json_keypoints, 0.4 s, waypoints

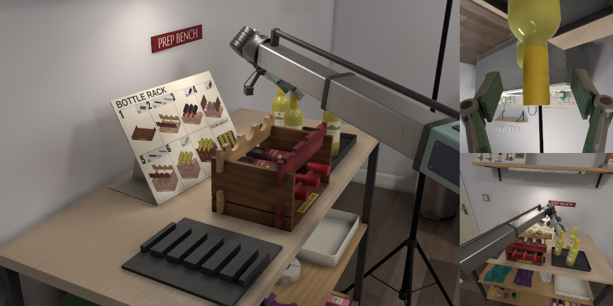R 780 -604 224, -45 -54 -71, 77 -64 0, 73. Camera 244 817 642, 43 -82 -38, -88 -47 0
{"arm": {"points": [834.3, -539.5, 308.8, 744.6, -574.9, 223.8, 815.8, -634.1, 223.7]}}

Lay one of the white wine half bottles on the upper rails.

{"arm": {"points": [828.4, -546.5, 210.4, 738.8, -581.9, 125.2, 810.0, -641.2, 125.3]}}
